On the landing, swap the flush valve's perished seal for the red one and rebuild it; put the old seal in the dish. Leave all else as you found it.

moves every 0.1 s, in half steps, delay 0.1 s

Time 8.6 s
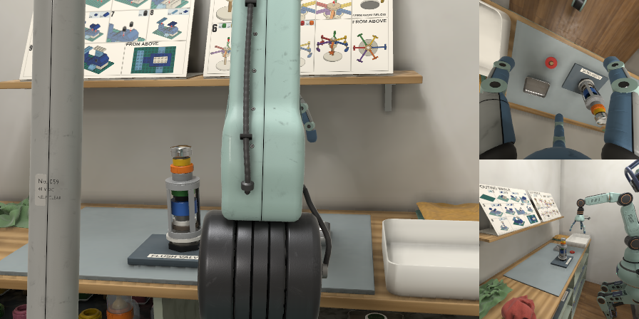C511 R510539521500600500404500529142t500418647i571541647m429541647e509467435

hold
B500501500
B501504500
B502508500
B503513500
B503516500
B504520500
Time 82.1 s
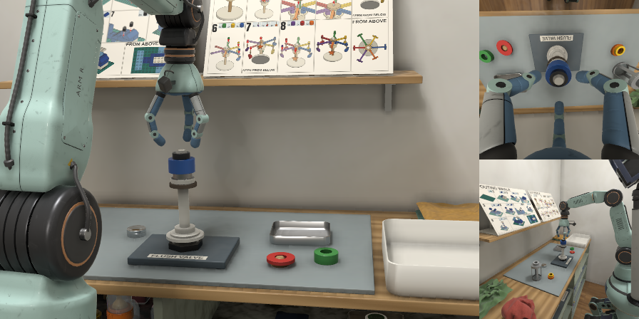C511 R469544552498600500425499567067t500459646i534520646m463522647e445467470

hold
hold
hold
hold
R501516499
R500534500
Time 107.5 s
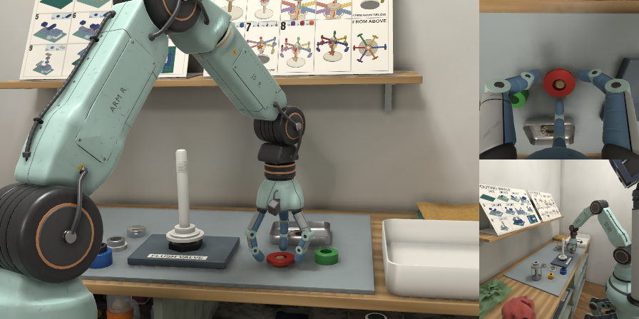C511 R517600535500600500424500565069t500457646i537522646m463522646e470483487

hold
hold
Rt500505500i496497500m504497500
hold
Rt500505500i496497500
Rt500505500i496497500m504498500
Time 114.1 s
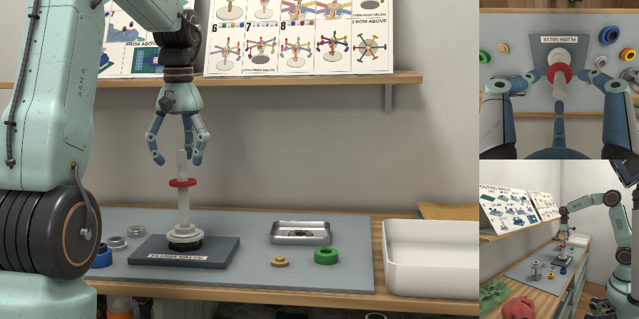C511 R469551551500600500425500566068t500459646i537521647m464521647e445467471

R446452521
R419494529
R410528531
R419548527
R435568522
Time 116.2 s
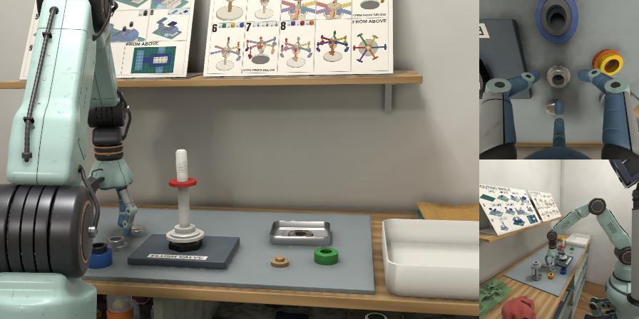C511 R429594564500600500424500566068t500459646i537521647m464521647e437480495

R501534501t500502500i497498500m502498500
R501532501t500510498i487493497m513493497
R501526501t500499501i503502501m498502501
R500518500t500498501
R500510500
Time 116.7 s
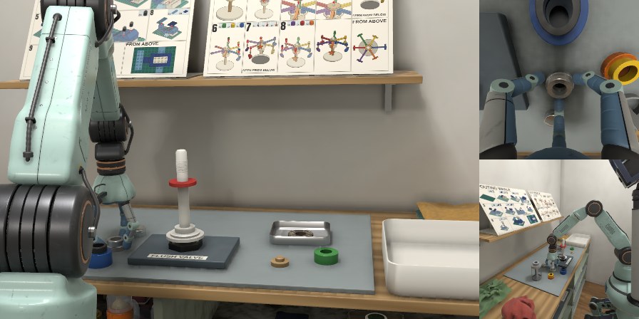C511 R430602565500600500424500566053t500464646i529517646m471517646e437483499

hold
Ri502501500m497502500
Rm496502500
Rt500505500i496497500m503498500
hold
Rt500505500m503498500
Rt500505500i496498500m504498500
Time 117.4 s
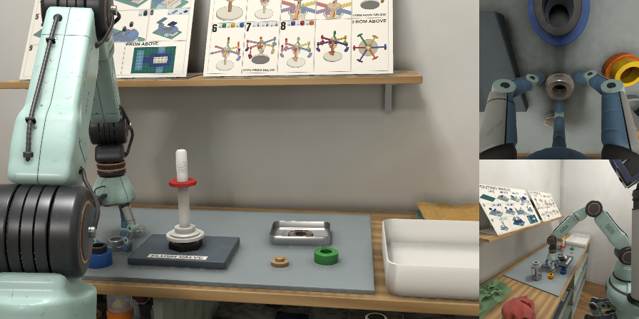C511 R430602565500600500424500566054t500466647i530517647m470518646e437483499

Rt500505500i496498500m504498500
Rt500505500i496498500
Rt500505500i496498500m503498500
Rt500503500i496497500m503498500
Rt500500499i500499500m503498501
Rt500503499i497498499m501499500
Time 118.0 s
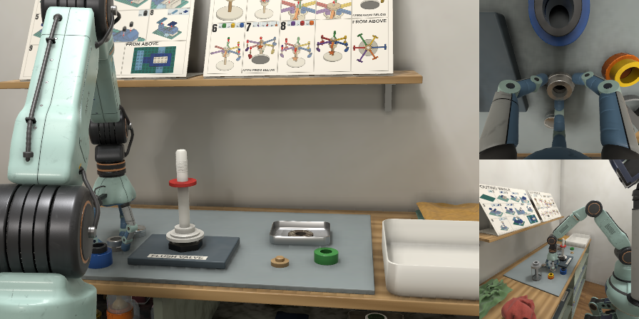C511 R430602565500600500424500566043t500472647i527515647m474515646e437483499

Rt500507498i493496498m505497498
Rt500510497i489494496m508495496
R500500500m509495496
R500482500
R500458500m508495497
R507428498
R514406496
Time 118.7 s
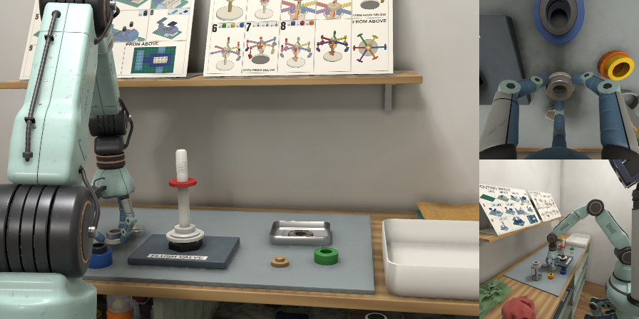C511 R430596564500600500424500565042t500473646i526516646m475515646e437482497

R525396493
R535396488
R540398485
R539400487
R540400488
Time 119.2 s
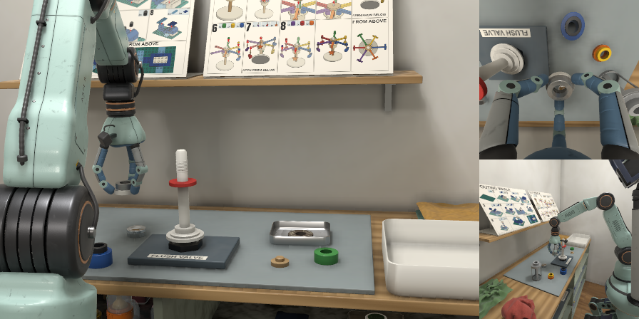C511 R439568562500600500424500566042t500473646i526516646m475515646e440472483

R545402486
R557410482
R570426477
R584458473
R591486471
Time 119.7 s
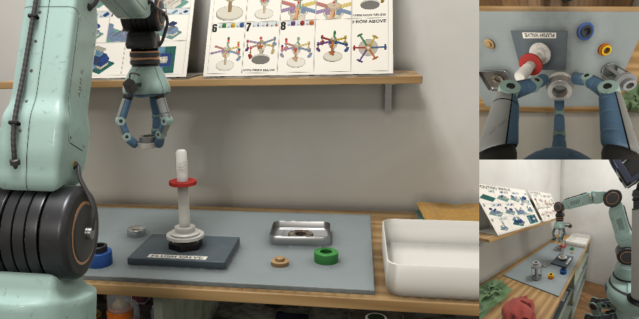C511 R454544556500600500425500566042t500473646i526516646m475515646e442468473

R575498476
R550502483
R524502492
hold
hold
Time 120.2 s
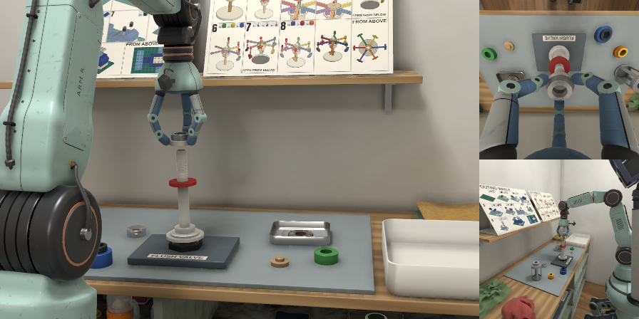C511 R469544552500600500425500566042t500473646i526516646m475515646e445467470

hold
hold
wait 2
R500510500
R501522499
R501526499
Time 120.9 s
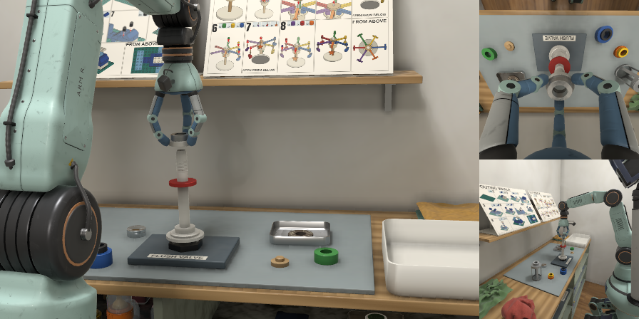C511 R469546552500600500425500566042t500473646i526516646m475515646e445467470

R500526500
R500528500
R500532500
R500544500
R500552500
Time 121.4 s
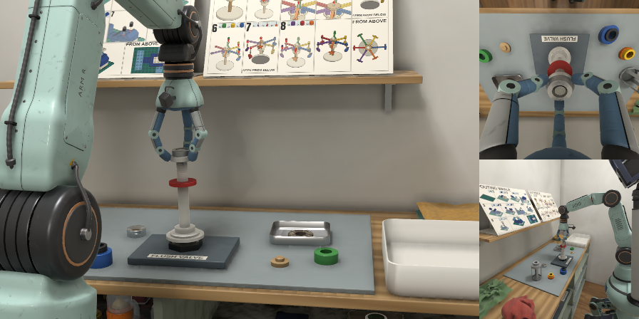C511 R469553552500600499425500566042t500473646i526516646m475515646e445468472

R500544500
R500530500
R500514500
hold
hold
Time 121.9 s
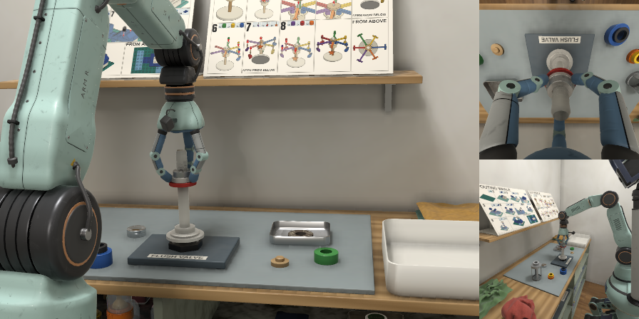C511 R469563552500600500425500566042t500473646i526516646m475515646e446469475

Rt500504499i495496499m504498499
R500500500t500499500i500499500m501500500
Rt500498500i502501500m498501500
Rt500496500i504502500m497502500
R500500500t500488500i509505500m491505500
R500496500t500487500i510505500m490505500
R500482500t500491500i506503500m493504500
R500462500
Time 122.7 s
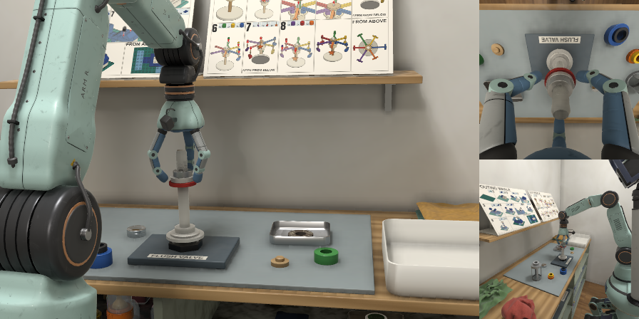C511 R469562552500600500425500566064t500460647i535520647m466520646e446469474

R500434500
R496416499m499500500
R469426493
R437452486
R416486483
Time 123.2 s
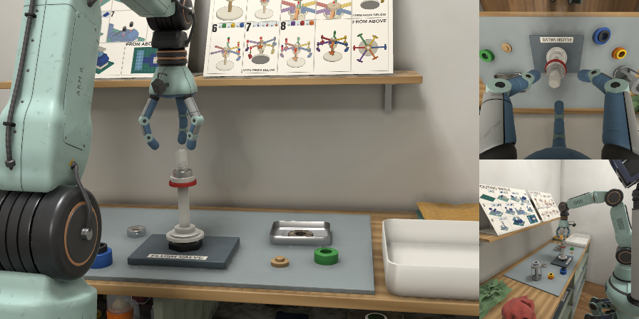C511 R465545551500600500425500566067t500458647i536521647m464521646e444466469

R406518479
R413548480
R424570482
R437584486
R446590489
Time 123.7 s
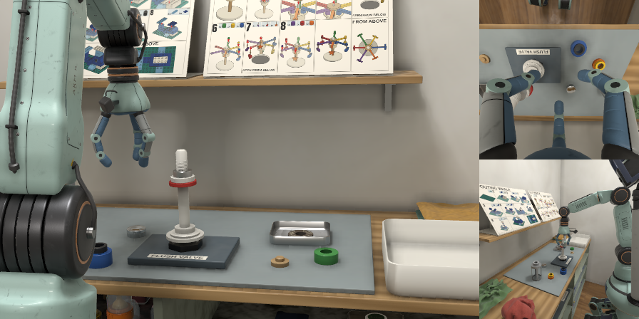C511 R442555545501600500425501566067t500458647i536521647m464521646e441464463

R450592490
R451592488
R454590488
R460586491
R476568494
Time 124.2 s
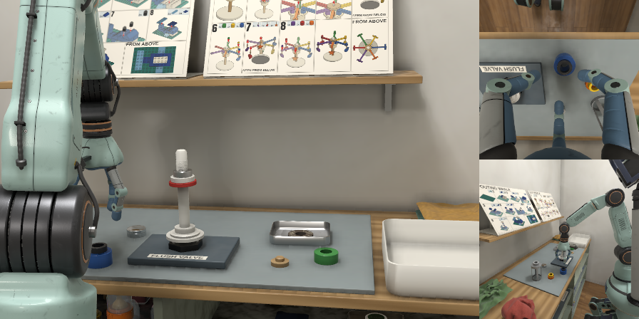C511 R428580542500600500424501565067t500458647i536521647m464521646e439467472

R490548496
R497524497
hold
hold
hold
hold
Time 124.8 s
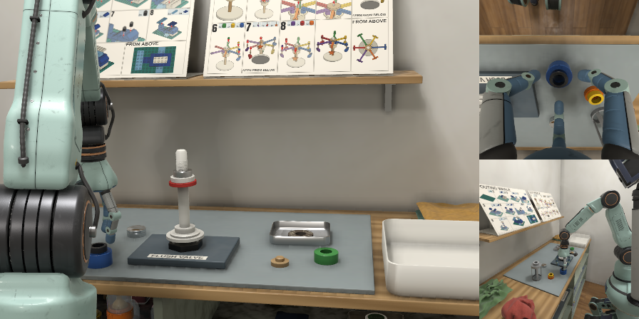C511 R426589542500600500424500566067t500458647i536521647m464521646e437470478

R501516501
R501532501
R500540503
R500538500
R501530499
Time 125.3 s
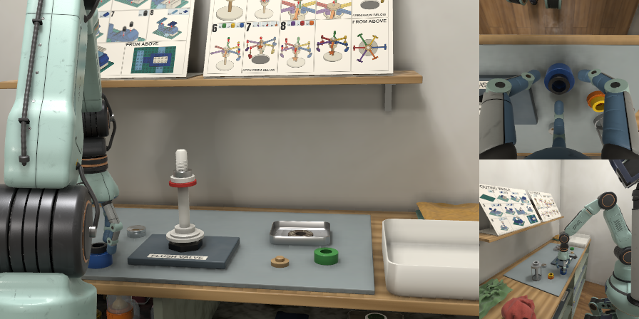C511 R426596542500600500424500565067t500458647i536521647m464521646e437471482

R500522500
hold
hold
R500500500
hold
Rt500505500i496498500m504498500
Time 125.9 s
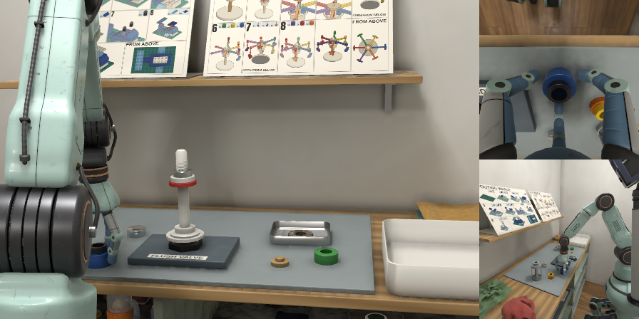C511 R426600542500600500424500565067t500458647i536521647m464521646e437473485

hold
Rt500505500i496497500
Rt500505500i496497500m504498500
Rt500505500i495497500m504498500
Rt500505500i495498500m504498500
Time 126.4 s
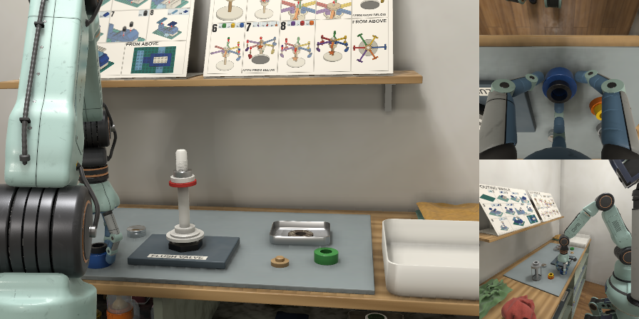C511 R426600542500600500424500565056t500465647i531518647m468518646e437473485

Rt500505500i498499500m504498500
Rt500499500i501500500m501500500
Rt500509497i488493496m511493497
Rt500518493i476486489m522487491
R500498500t500526489i468482483m530482484
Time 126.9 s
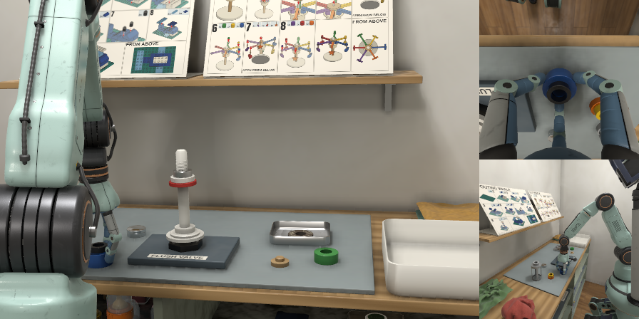C511 R426600542500600500424500565049t500468646i528516646m472517646e437473485

R500484500i470483484
R500464500t500524490
R504438501m528483485
R511418502
R523410505
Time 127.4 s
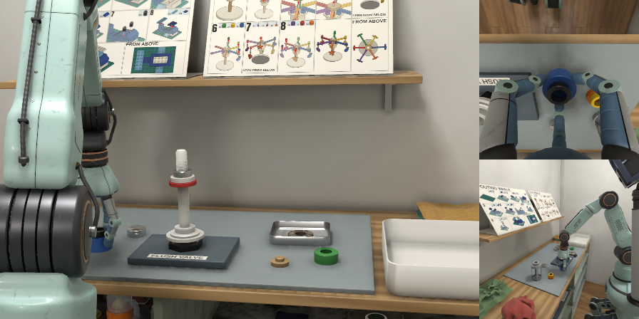C511 R427587542500600500424500566046t500470646i527515646m473516646e438469477

R536408508
R540410509
R540412509
R542412511
R543412509
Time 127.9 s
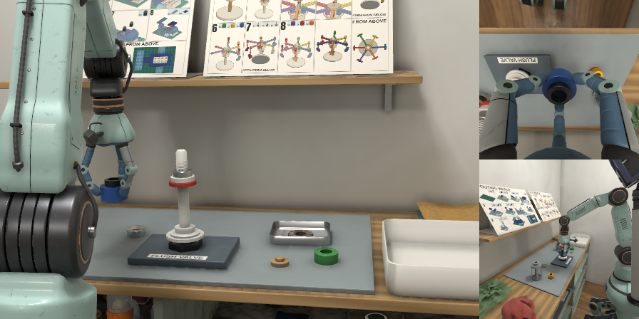C511 R437565544500600500424500566046t500470646i527515646m473516646e440465467

R544412511
R550416510
R563432514500500500500
R576452518
R585474520
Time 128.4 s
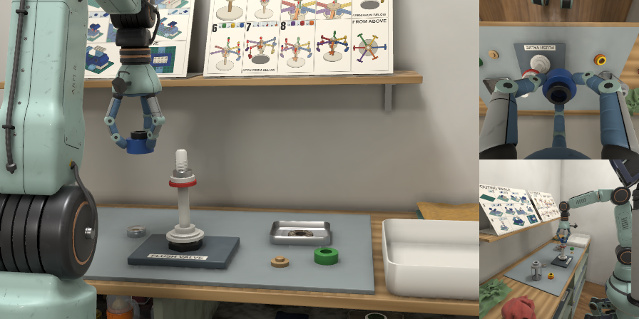C511 R452543548499600500425499566046t500470646i527516646m473516646e441464463

R582494520
R564502515
R544504511
R523504505
hold
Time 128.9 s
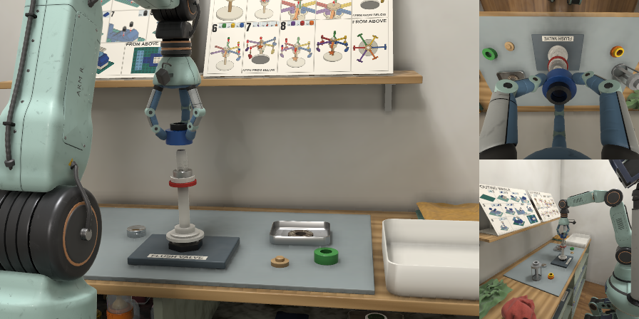C511 R469541552499600500425500566046t500470646i527516646m473516646e445467470

hold
hold
hold
hold
R499508499
R497516497
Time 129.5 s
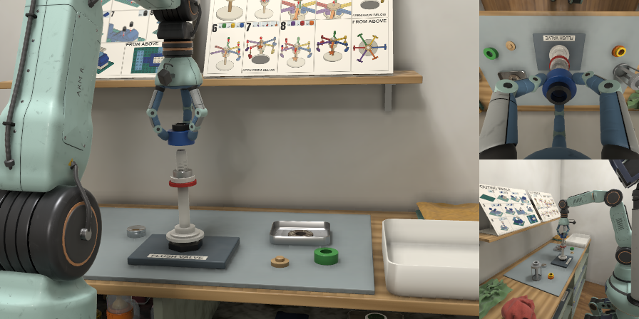C511 R469541552500600500425500566046t500470646i527516646m473516646e445467470

R497522497
R499524499
R500524500
R500524500
R500524500
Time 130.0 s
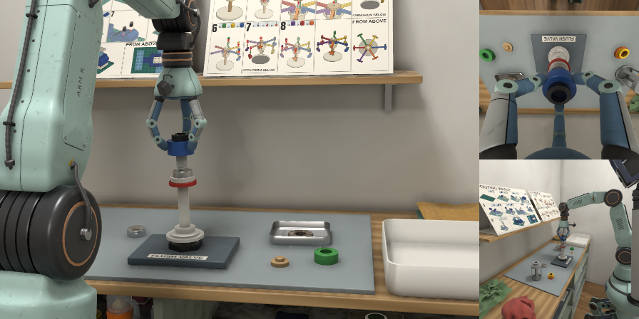C511 R469547551500600500425500566046t500470646i527516646m473516646e445467470

R500524500
R500526500
R500530500
R500538500
R500544500
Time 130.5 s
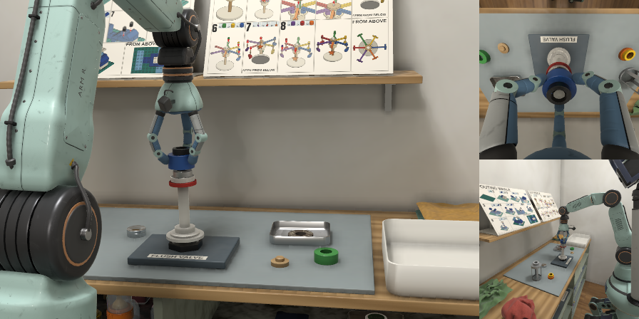C511 R469555551500600500425500566046t500470646i527516646m473516646e445468472

R500550500
R500552500
R500542500
R500532500
R500522500i470485485m527482485
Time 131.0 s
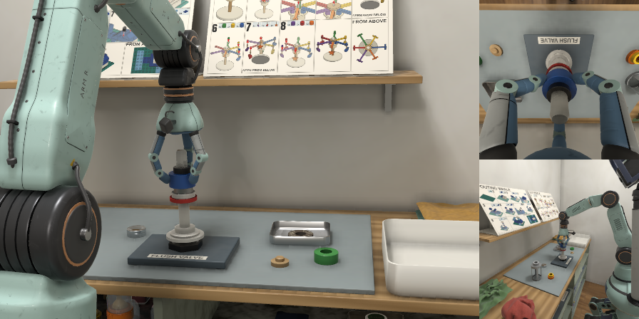C511 R469565551500600500424500566046t500470646i527515646m473516645e446469475

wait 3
Rt500512496i484492494m515490494
R500506500t500499500i499500500m501500500
Rt500498500i502501500m498501500
R500504500t500496500i503502500m497502500
R500502500t500492500i506504500m493504500
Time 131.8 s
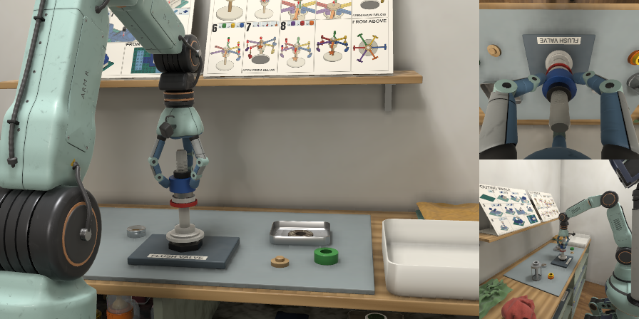C511 R469566551500600500424500566050t500468646i529517646m471517646e446469475

R500494500t500491500i507504500m493504500
R500480500t500494500i505503500m496502500
R500462500m498501501
R500434500m500500501
R503412500
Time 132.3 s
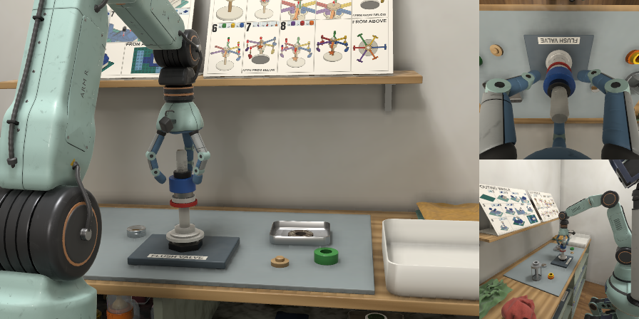C511 R469562551500600500425500566066t500459646i535521646m465521646e446468474

R521414498
R545430492
R573466488
R595500484
R600530482
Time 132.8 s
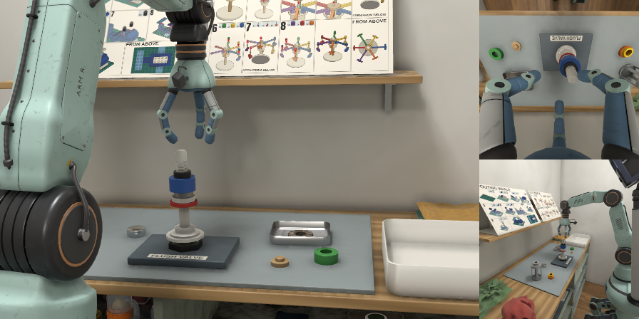C511 R478543550500600500425500566066t500459646i536521646m465521647e446467470

R597546483
R588558483
R583568483
R580574483
R577574483
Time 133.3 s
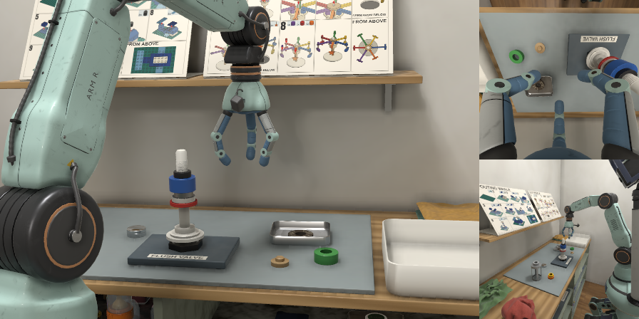C511 R504556545499600500424499566066t500459646i536521646m465521647e456472477

R577572483
R579572485
R579572485501502499500
R579574485
R573574485
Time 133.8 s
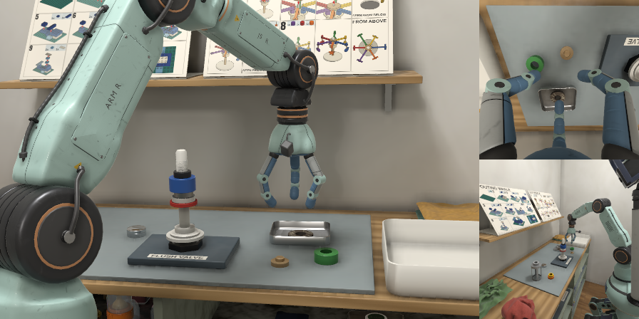C511 R525576541499600500425499566066t500459646i536521646m465521647e470480484

R563570487
R541562491
R517546496
R503522500
R500506500
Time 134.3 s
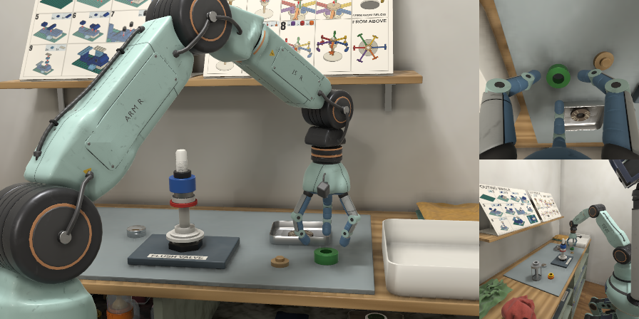C511 R539593538499600500425499566066t500459646i536521646m465521647e481490488

hold
hold
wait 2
R501512501m500499500
R501524501t500506499i492495499m508495498
R501528501t500502501i498499501m501499500
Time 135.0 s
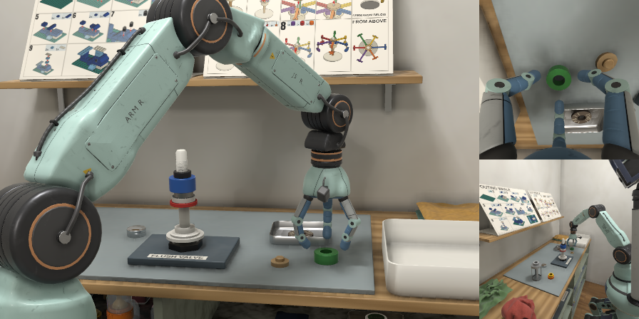C511 R539595538500600500425500566066t500459646i536521646m465521647e481491489

R500526500t500509499i489494498m512493497
R500522500t500499501i502501501m497502501
R500516500m497502501
R500508500
hold
